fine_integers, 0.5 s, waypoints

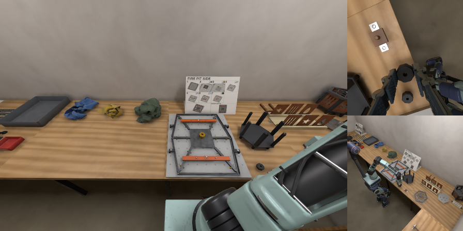R 235 -453 954, 1 0 -100, -99 13 -1, 34. Base. Camera 2 134 1512, 73 0 -69, 0 -100 0
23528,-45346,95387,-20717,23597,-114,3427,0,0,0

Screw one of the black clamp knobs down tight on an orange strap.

23539,-45303,95407,-20722,23602,-116,2457,497,7854,-18
